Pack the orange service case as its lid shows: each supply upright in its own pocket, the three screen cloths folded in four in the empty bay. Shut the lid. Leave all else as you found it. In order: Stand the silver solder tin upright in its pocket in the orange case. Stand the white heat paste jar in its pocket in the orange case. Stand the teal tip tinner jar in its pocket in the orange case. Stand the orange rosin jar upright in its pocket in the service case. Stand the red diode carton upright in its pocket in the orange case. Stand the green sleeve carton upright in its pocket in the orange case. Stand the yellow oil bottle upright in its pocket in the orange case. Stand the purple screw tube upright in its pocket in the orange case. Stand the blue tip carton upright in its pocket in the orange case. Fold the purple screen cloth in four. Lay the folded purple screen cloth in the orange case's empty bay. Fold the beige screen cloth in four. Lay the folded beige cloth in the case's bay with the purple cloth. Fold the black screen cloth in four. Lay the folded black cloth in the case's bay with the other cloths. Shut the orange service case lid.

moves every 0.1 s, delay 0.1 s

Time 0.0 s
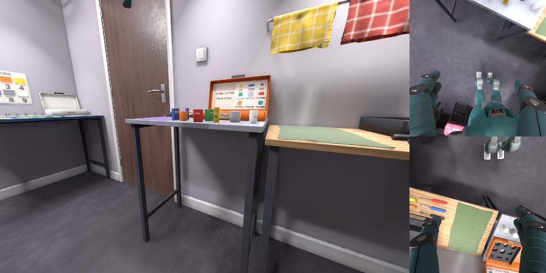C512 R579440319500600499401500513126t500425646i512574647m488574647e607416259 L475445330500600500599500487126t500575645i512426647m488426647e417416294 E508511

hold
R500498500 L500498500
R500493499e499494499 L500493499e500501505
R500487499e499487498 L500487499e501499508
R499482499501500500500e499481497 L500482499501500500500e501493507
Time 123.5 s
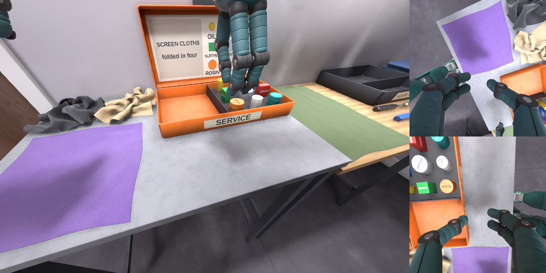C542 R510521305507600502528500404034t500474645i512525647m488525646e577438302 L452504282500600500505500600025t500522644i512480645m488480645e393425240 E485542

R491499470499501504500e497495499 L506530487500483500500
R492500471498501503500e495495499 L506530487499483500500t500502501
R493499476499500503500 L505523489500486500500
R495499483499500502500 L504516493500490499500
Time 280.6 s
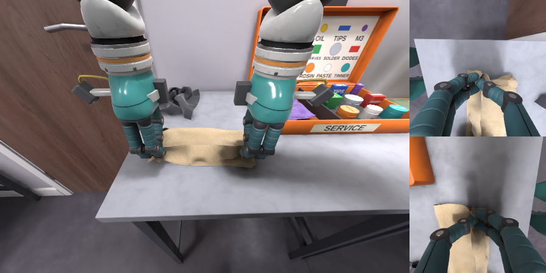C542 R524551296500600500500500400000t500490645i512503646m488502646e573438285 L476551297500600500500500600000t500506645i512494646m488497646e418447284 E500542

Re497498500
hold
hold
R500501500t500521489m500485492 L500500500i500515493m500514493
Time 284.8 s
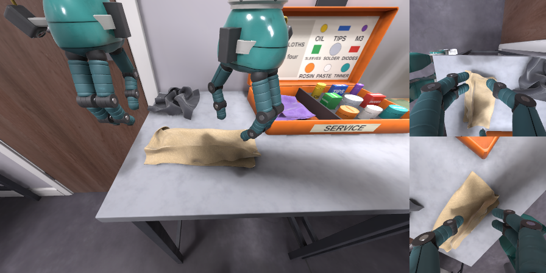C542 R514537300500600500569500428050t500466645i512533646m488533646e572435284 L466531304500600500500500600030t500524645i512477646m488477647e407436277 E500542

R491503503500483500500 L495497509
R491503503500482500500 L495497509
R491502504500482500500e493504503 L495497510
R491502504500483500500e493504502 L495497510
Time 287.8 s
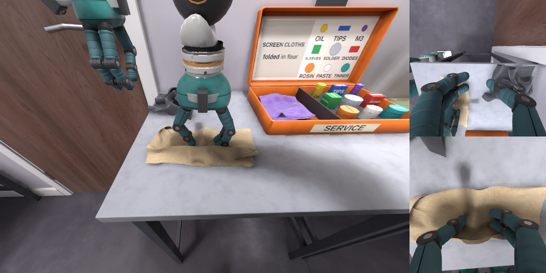C542 R501554305501600500600499497037t500474645i512527646m488528646e560452289 L458527326500600500500500600030t500524645i512477646m488477647e408440279 E500542

Rt500505500i500496500m500496500
Rt500505500i500496500m500496500
Rt500505500i500496500m500496500
Rt500505500i500496500m500496500
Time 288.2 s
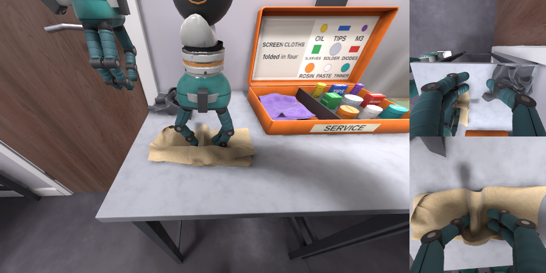C542 R501554305501600500600499497027t500479645i512523646m488524646e560452289 L458527326500600500500500600030t500524645i512477646m488477647e408440278 E500542

Rt500505500i500496500
Rt500505500i500496501m500496501
Rt500505500i500496501
Rt500505500i500496500m500496500
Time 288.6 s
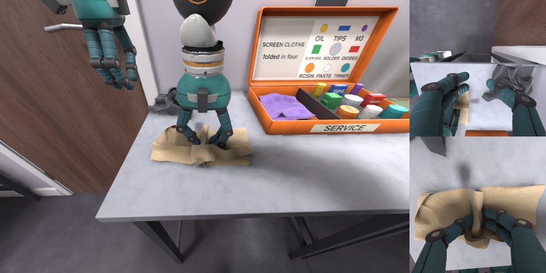C542 R501554305500600500600499497017t500485645i512519647m488520646e560452289 L458527326500600500500500600030t500524645i512477646m488477647e408440278 E500542

Rt500505500i500495500m500495500
Rt500505500i500495500m500495500
Rt500505500i500495500m500495500
Rt500505500i500495500m500495500
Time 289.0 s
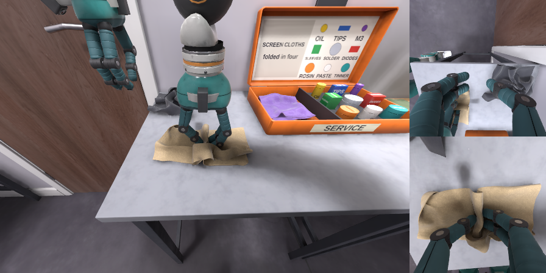C542 R501553305501600500600499497007t500491646i512514647m488516647e560452289 L458527326500600500500500600030t500524645i512477646m488477647e408440278 E500542

Rt500505500i500494500m500495500
Rt500506500i500494500m500495500
Ri500493499m500494499
Rt500502499i500498499m500493499
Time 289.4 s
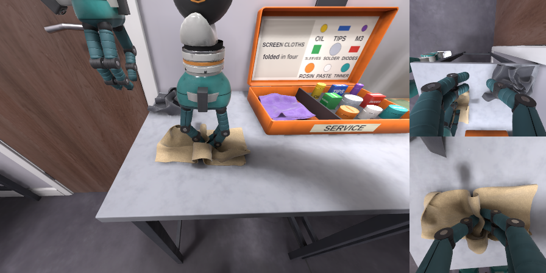C542 R501553305500600500600500497000t500495647i512511648m488513647e560452289 L458527326500600500500500600030t500524645i512477646m488477647e408440279 E500542

hold
Rt500507497i500495498m500495498
Rt500515493i500488496m500491496
Rt500522488i500483493m500485493
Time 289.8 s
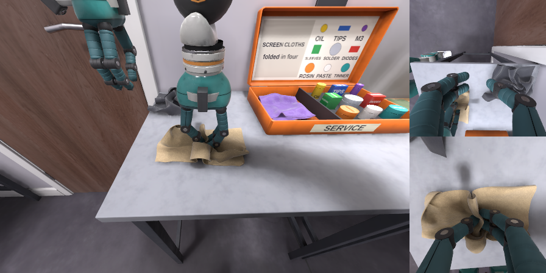C542 R501553305500600500600500497000t500495646i512510647m488511647e560452289 L458527326500600500500500600030t500524645i512477646m488477647e408440279 E500542

Rt500523487i500482492m500483492
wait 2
Rt500522487
hold
R500500500
R500496500
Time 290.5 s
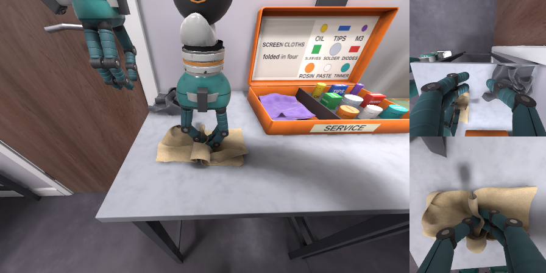C542 R501553305500600500600500497000t500496646i512509647m488510647e560452289 L458527326500600500500500600030t500524645i512477646m488477647e408440279 E500542

R500490500
R500483500
R500479499 L500500500
R501478499e504483497
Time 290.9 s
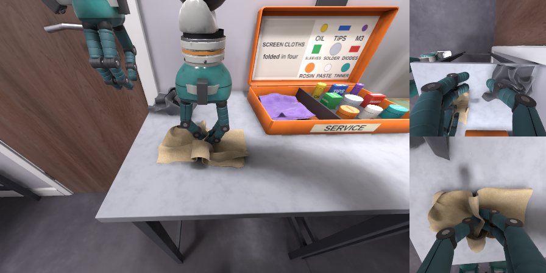C542 R501548304500600500600500497000t500497646i512509647m488510647e562448289 L458526326500600500500500600030t500524645i512477646m488477647e408440278 E500542

R501477499
R501477497500502500500
R502475497500503500500
R503474495500504500500
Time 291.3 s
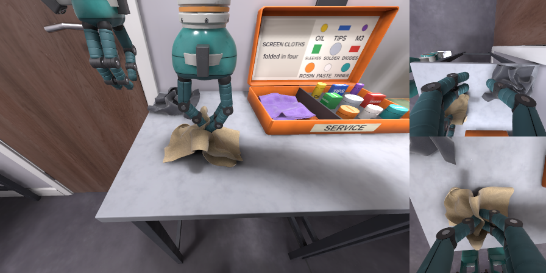C542 R501538304500600500600500495000t500497646i512509647m488510647e564440287 L458526326500600500500500600030t500524645i512477646m488477647e408440278 E500542

R504474494500505500500
R507475493500505500500
R510477494499507500500
R513482494499511500500
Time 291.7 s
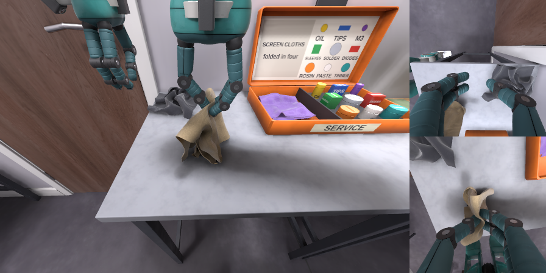C542 R504527301500600500599500488000t500497646i512509647m488510647e569433284 L458526326500600500500500600030t500524645i512477646m488477647e408440278 E500542

R517488493500515500500
R521494493500517500500e517486491
R523497494500517500500
R524498494500517500500
